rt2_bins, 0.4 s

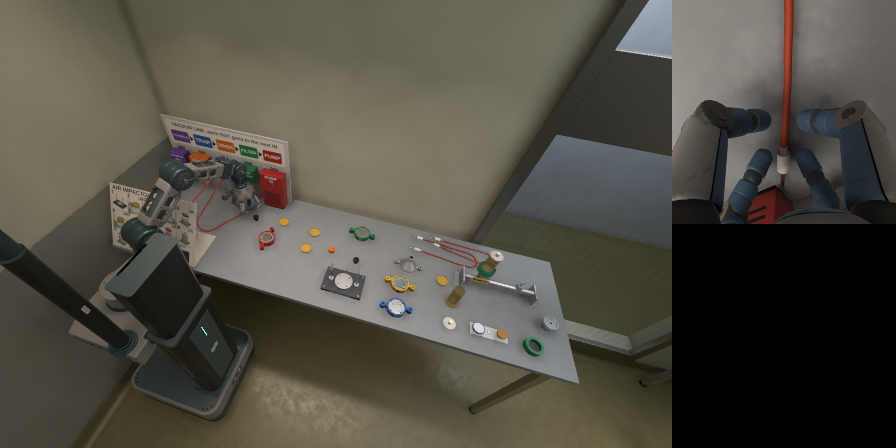R -110 -618 32, -3 -4 -100, 25 -97 3, 44, tips 0 -31 157, 31 0 157, 0 32 158, -31 0 157. Base. Camera -811 338 1183, 15 -65 -75, -96 -29 6

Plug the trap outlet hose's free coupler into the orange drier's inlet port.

0 125 123 120 128 126 126 185 128 128 128 128 128 128 128 128 128 128 128 128 128 128 128
